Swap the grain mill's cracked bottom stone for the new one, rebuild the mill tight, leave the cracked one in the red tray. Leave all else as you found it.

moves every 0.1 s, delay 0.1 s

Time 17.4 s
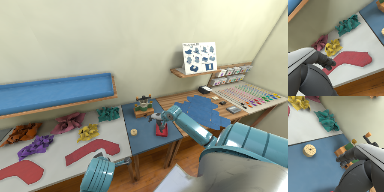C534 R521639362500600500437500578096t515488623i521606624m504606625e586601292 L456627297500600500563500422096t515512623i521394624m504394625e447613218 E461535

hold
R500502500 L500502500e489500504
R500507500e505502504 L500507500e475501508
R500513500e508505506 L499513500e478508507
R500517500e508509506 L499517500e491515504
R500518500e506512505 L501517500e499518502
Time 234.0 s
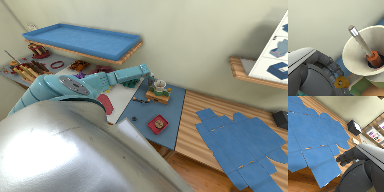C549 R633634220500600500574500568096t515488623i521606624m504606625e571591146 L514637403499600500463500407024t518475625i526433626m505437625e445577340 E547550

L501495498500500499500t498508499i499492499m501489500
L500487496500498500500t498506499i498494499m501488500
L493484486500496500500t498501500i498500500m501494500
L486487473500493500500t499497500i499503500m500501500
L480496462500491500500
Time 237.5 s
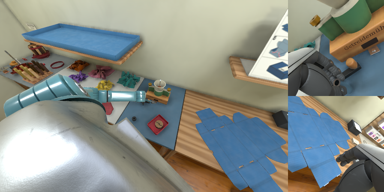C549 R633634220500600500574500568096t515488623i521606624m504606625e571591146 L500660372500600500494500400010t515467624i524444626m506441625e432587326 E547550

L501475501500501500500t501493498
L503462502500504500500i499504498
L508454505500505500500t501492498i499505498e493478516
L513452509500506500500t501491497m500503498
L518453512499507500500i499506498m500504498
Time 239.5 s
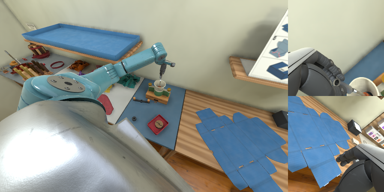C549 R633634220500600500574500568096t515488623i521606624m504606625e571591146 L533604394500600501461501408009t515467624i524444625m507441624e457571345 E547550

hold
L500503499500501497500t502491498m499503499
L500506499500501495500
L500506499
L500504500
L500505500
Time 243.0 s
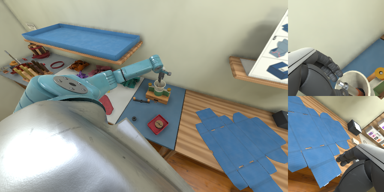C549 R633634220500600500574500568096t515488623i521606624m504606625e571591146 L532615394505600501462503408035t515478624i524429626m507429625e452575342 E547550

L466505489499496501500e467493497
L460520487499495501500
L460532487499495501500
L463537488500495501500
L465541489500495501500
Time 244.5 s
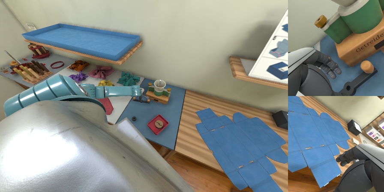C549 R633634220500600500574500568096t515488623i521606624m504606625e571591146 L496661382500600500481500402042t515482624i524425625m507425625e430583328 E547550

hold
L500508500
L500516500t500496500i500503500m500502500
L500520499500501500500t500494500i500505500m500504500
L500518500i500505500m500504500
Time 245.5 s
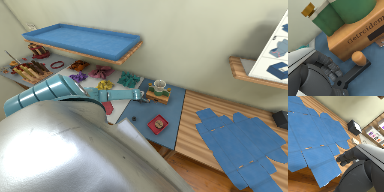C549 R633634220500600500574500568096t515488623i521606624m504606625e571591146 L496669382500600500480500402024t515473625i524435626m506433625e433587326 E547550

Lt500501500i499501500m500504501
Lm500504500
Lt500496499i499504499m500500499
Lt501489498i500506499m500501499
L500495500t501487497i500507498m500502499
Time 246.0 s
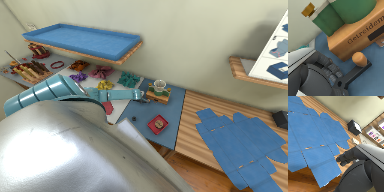C549 R633634220500600500574500568096t515488623i521606624m504606625e571591146 L496669382500600500480500402021t515473625i524437626m507436625e433587326 E547550

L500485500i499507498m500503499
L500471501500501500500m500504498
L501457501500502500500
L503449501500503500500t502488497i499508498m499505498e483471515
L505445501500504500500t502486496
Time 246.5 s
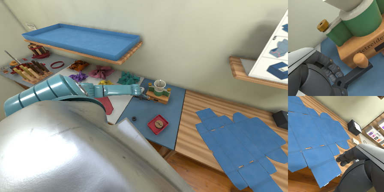C549 R633634220500600500574500568096t515488623i521606624m504606625e571591146 L496652382500600500477500403020t514472624i524437626m507436625e427579331 E547550

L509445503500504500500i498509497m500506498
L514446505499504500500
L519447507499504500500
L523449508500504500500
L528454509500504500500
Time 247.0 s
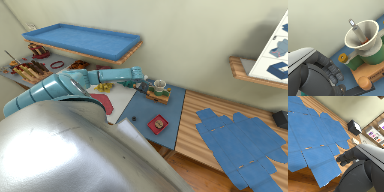C549 R633634220500600500574500568096t515488623i521606624m504606625e571591146 L504624385500600500470500405001t516460621i523445623m507441623e427568338 E547550

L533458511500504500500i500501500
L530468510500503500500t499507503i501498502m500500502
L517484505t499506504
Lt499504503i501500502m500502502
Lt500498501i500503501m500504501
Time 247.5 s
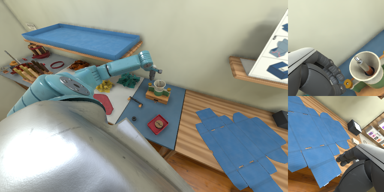C549 R633634220500600500574500568096t515488623i521606624m504606625e571591146 L515610388500600500466500406006t515464624i524444625m507442625e437570342 E547550

L500500500t500495500i500505500m500505500
Li500505499m500505500
Lt500500501i501499501m500504499
Lt499514503i501481504m499510490
Lt500532503i499467503m498514471
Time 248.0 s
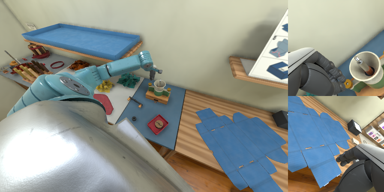C549 R633634220500600500574500568096t515488623i521606624m504606625e571591146 L515610388500600500466500406002t515464626i525442628m506451622e437570342 E547550

Lt500540500i492457498m499508458
Lt501531498i492468496m501499463
Lt500523495i495479495
Li496491497
Li498496498
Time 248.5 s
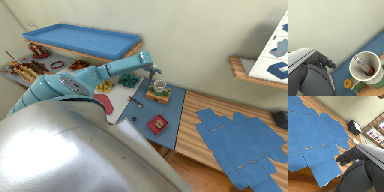C549 R633634220500600500574500568096t515488623i521606624m504606625e571591146 L515610388500600500466500406068t515509624i517396624m506457575e437570342 E547550

hold
hold
hold
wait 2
L497492499500499499500
L493486499501497498500t500492502i499509502
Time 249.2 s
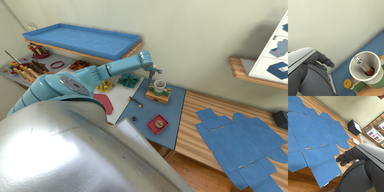C549 R633634220500600500574500568096t515488623i521606624m504606625e571591146 L515610388500600500466500406071t515512623i516395623m506457575e437569342 E547550

L483494498502493494500t500486502i499515502
L475507496502489491500t500484501i500517501
L471515495503487489500t500488500i500512500
L473518495504486488500t500490500i500512500
L474521495504486488500t500488500i500513500
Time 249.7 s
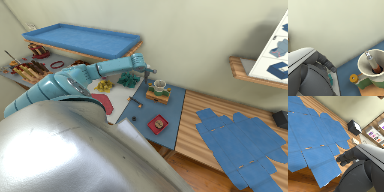C549 R633634220500600500574500568096t515488623i521606624m504606625e571591146 L505611387514599506483508402043t515494625i515415625m506457575e422564337 E547550

L475522495503486488500t500488500i500511500
L475522495503486488500t500490500i500505500
L475522495504486488500t500501500i500502500
L475523494504486488500t501497499i501508499m500499498
L475524494503486488500t500497500i500502500m500499500e487510482
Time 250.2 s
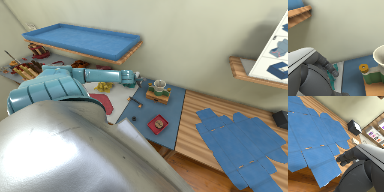C549 R633634219500600500574500568096t515488623i521606624m504606625e571591146 L492622385532593518511515402026t515483625i515426625m506457574e411562329 E547550

L476524495503486489500t500495499i500503499e489518478
L476524496503486489500t500499500i500498500m500500501e490524473
L476525495504485488500e492527469
L476525495504485488500e494528467
L478525495504486488500e497529466
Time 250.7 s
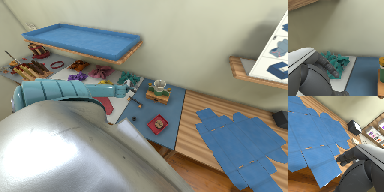C549 R633634220500600500574500568096t515488623i521606624m504606625e571591146 L480635383545583533539515409021t515479624i516428625m506456574e406574315 E547550

L478526495504486489500
L479525495504486489500
L479525495503486488500e509530460
L480526495503486488500e516535454
L481527496504486488500e525537451
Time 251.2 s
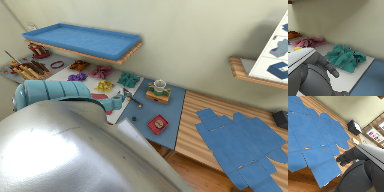C549 R633634220500600500574500568096t515488623i521606624m504606625e571591146 L469647381551570550563509423021t515479624i516428625m506456574e409590295 E547550

L483529496504486488500e534536453
L486529496504486489500e540532459
L491527496503490493500e538526471
L496523498501495496500e531518482
L498513499
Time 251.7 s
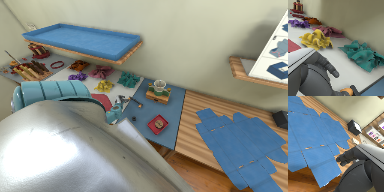C549 R633634220500600500574500568096t515488623i521606624m504606625e571591146 L462661380550558564579501438021t515479624i516428625m506456574e427604277 E547550

L499505500
hold
hold
hold
L504502503
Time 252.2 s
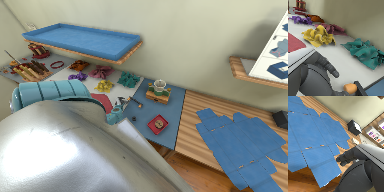C549 R633634219500600500574500568096t515488623i521606624m504606625e571591146 L461663380550558565579500439021t515479624i516428625m506456574e428605276 E547550

L507506507500499500500e515506503
L508508509
L507508509
L506507508
L505506507t500498500i499501500
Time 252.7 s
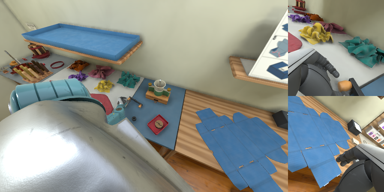C549 R633634219500600500574500568096t515488623i521606624m504606625e571591146 L465667384550557565580500440021t515479624i516428625m506456574e435607280 E547550

L504504504t500495500i499503500
L501502502501500501500
Lt500496500i500504500
L500500500500500500500t500496500i500504500
Li500504500
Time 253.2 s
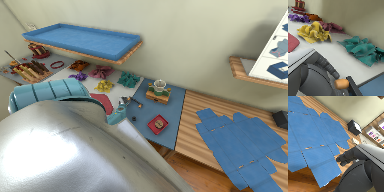C549 R633634220500600500574500568096t515488623i521606624m504606625e571591146 L466668385549557566580501440014t515473624i515432625m506456574e437608281 E547550

Lt500496500i500504500
Lt500496500i500504500
L500499500499500500500i500504500
L500496502496500502500t500501500i499500500
L501494503493500505500t500497499i501503499m500500499
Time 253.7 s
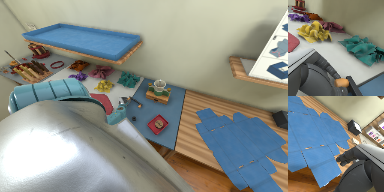C549 R633634220500600500574500568096t515488623i521606624m504606625e571591146 L466668385549559564580500440009t515470624i515436626m506456574e436608281 E547550

L502494503491500507500t500492498i501507498m500500497
L503494503491500507500t501490497i502510497
L503494504491500507500m500500497
L503494504490500507500t501491498m500500497
L504495504490500507500m500500497
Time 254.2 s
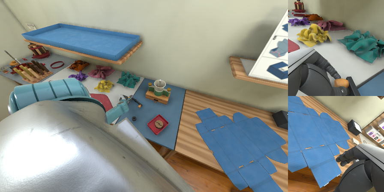C549 R633634220500600500574500568096t515488623i521606624m504606625e571591146 L467665387540575553580500440007t515469624i516438625m506456570e432605288 E547550

L504495505491500507500m500500497
L504495505491500507500m500500497
L504496505490500507500e501496519
L504496505490500507500m500500497
L504496506491500507500
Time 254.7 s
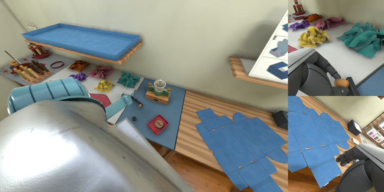C549 R633634219500600500574500568096t515488623i521606624m504606625e571591146 L469663389529587539580500440007t515469624i516438625m506456566e433604297 E547550

L504497506491500506500
L504498505491500506500t502490497m500499498
L504498506491500507500
L504498506491500507500
L505499506490500507500
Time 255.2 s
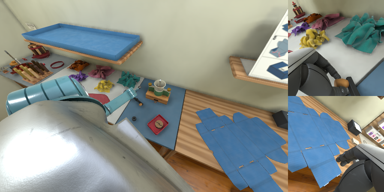C549 R633634219500600500574500568096t515488623i521606624m504606625e571591146 L470662391518595525580500440007t515469624i516437625m506455563e439603306 E547550

L504499506490500507500
L504499506491500507500
L504501506491500507500
L504501506491500506500
L504501506491500506500
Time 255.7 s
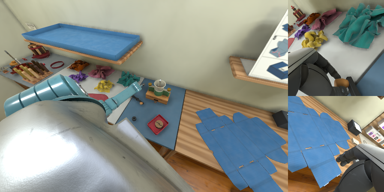C549 R633634219500600500574500568096t515488623i521606624m504606625e571591146 L472663394506600508580500440007t515468624i516437625m506455563e448601315 E547550

L505502506491500507500
L505503505491500507500t503491498
hold
L501501501498500501500
hold
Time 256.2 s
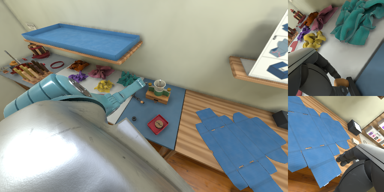C549 R633634220500600500574500568096t515488623i521606624m504606625e571591146 L473663395497600496580500440007t516468624i516437625m506455563e456598321 E547550

L500501500
hold
Lt501496499i500505499
Lt500501500i500501500
Li500499500
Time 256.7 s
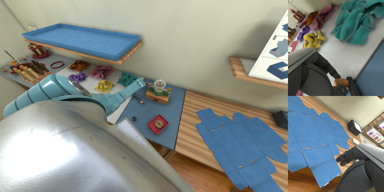C549 R633634220500600500574500568096t515488623i521606624m504606625e571591146 L473663395497600496580500440008t516469624i516436625m506455563e456598322 E547550

Lt500502500i500499500
Lt500502500i500498500
Lt500503500i500497500
L500497500t500507500i500493500m500501504
L500492501t500507500i500495500m500501506
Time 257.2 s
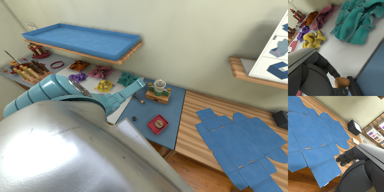C549 R633634219500600500574500568096t515488623i521606624m504606625e571591146 L473663395497600496580500440015t515473624i516432625m506456564e456598321 E547550

L500488501m500500506
L500486501i500499500m500500506
L500486500m500500505
L500487500i499499500m500500504
L501491500
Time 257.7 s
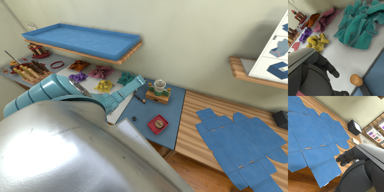C549 R633634220500600500574500568096t515488623i521606624m504606625e571591146 L473657395497600496580500440021t515478624i516428625m506456573e454598321 E547550

Lm500500501
L500499500
L500500500500500501500
hold
hold
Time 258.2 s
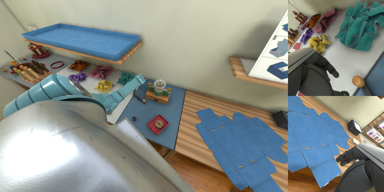C549 R633634219500600500574500568096t515488623i521606624m504606625e571591146 L474655395497600496580500440021t515478624i515428625m506456574e454597322 E547550

hold
Lt500504501i501495501m500500505
Lt500514502i502485502m499497521
Lt500525501i505476501m498476542
Lt500528498i506475498m500445543
Lt500520497i507483497m501447527
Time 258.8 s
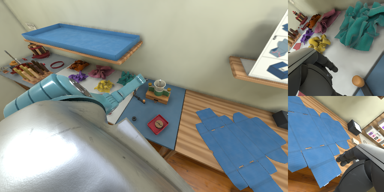C549 R633634219500600500574500568096t515488623i521606624m504606625e571591146 L474655395497600496580500440070t515502626i520403627m504432618e454597322 E547550

Lm502462507
Lm501484500
hold
hold
L500497500500503500500
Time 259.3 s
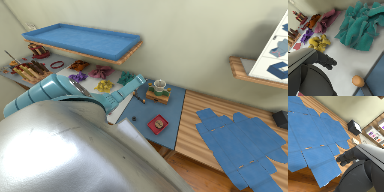C549 R633634220500600500574500568096t515488623i521606624m504606625e571591146 L474655395497600496580500440096t515512623i524395624m506394626e454597322 E547550

L501494500500506499500e489498500
L502493499500511499500
L504494498500515499500
L506497497500516500500
L507498497500516500500
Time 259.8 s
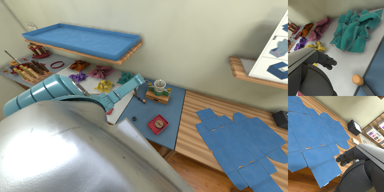C549 R633634220500600500574500568096t515488623i521606624m504606625e571591146 L475653395497600497566500425096t515512623i524395624m506394626e447597320 E547550

L507499498500517499500
L507499498500517499500
L506500497500517499500
L507500497500517499500t500493502i500502501m500503500
L507500497500517499500t500487502i500508501m500508500
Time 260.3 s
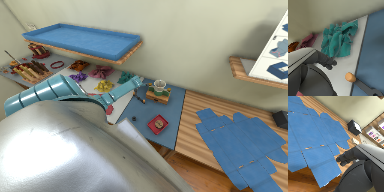C549 R633634220500600500574500568096t515488623i521606624m504606625e571591146 L479652393497600498539499408096t515511623i524395625m506395626e439596318 E547550

L507501497500517499500t500485501i500512501m500511500
L507501497500516500500t500489500i500509500m500511500
L507500497500516499500t500491499i500505498m500512500
L507501497500517499500t500489500i500507499m500512500
L507501498500517499500t500487500i500510500m500512500
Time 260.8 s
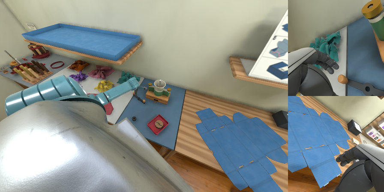C549 R633634220500600500574500568096t515488623i521606624m504606625e571591146 L483653392498600499510499400064t515491624i524410625m506413626e432594318 E547550

L507502497500517499500t500495500i500512500m500512500e488490505
L507501497500516499500t500498500i500511500m500505500
L506502497500516500500t500498500i500505500m500504500
L506502498500517499500i500503500
L506502498500517499500t500501500
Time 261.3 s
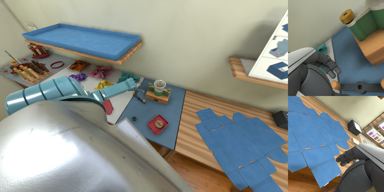C549 R633634220500600500574500568096t515488623i521606624m504606625e571591146 L486654390498600500479499402044t515483625i524424626m506424626e427589320 E547550

L506503498500517499500t500496499i500504499m500503499
L506504497500517499500t500498500i500501500m500501500
L505505498500517500500
L504506498499516500500m500499500
L503507499499516499500i500499500
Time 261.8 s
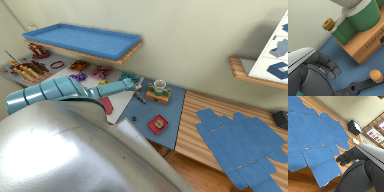C549 R633634220500600500574500568096t515488623i521606624m504606625e571591146 L489656389498600500450499413041t515482625i524425626m506425625e425584324 E547550

L502507499500517499500
L501507499500516499500
L500507500500512499500
L500507501500508500500
L500505501500504500500
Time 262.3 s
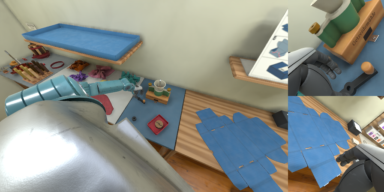C549 R633634220500600500574500568096t515488623i521606624m504606625e571591146 L490660389500600500431500428042t515482625i524425626m506425625e425580328 E547550

hold
L500500499
hold
hold
hold
L500508500500501500500
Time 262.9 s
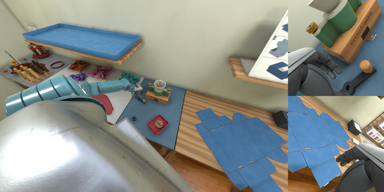C549 R633634220500600500574500568096t515488623i521606624m504606625e571591146 L490660389500600500430500428042t515482625i524424626m506425625e425580328 E547550

L500517501t500497500i500503500m500502500
L500520501t500494500i500505500m500505500
L500518500i500505500
L500511500t500495500i500505500m500505500
Lt500495500i500506500m500505500
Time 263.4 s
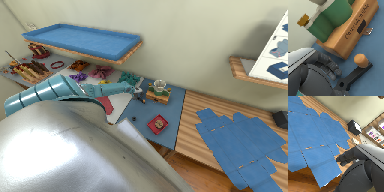C549 R633634220500600500574500568096t515488623i521606624m504606625e571591146 L490668389500600500430500429032t516476625i524430626m506429625e429584328 E547550

Lt500495500i500506500m500505500
Lt500495500i500506500m500505500
Lt500498500i500506500m500505500
Li500502499m501500500
Lt500493498i499503499m500501499
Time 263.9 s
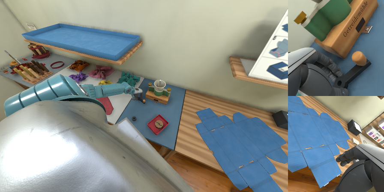C549 R633634220500600500574500568096t515488623i521606624m504606625e571591146 L490669389500600500430500429022t515473625i524436626m506436626e429584328 E547550

Lt501487496i499504498m500503498
Lt501485496i499507498m499506498
L500495500
L500486500i499508498m500506498
L502474500500498500500
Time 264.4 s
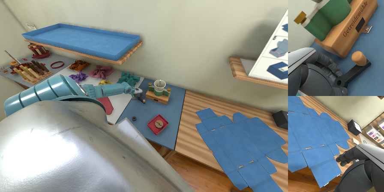C549 R633634220500600500574500568096t515488623i521606624m504606625e571591146 L490667389500600500430500429020t515471624i524436626m506435625e428583328 E547550

L504462501500496500500
L509454501500495500500
L515451502500494500500
L520452503500493500500
L524453504500493500500
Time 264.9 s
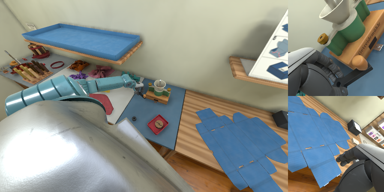C549 R633634220500600500574500568096t515488623i521606624m504606625e571591146 L494646389500600500436500423018t516470624i524439625m506435625e423576330 E547550

L526455504499493500500i499502499m499508497
L528456504499493500500
L530457504500493500500
L531458504500493500500
L533459504500493500500
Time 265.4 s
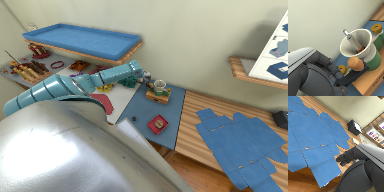C549 R633634220500600500574500568096t515488623i521606624m504606625e571591146 L509623391500600500446500416017t516469624i523440624m506434626e433576336 E547550

L535461504500493500500
L536465505500493500500
L537470505500494500500
L534483504501494500500
L526501503501495500500
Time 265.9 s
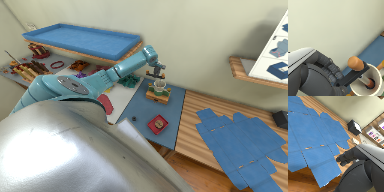C549 R633634220500600500574500568096t515488623i521606624m504606625e571591146 L527604394500600500457500410016t516469624i523440624m506434626e455576342 E547550

L516515502500497500500
L507520501500498499500t499489497m500509496
L502517501
L500509500
hold
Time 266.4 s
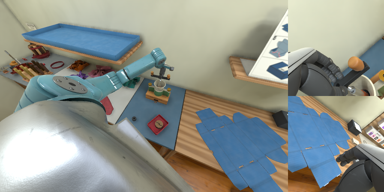C549 R633634220500600500574500568096t515488623i521606624m504606625e571591146 L533611394500600500462500408016t516469624i523440624m506435625e459579340 E547550

hold
hold
L503503500503495506500
L506506499505491510500
L507505499504493508500t498489496i500501500
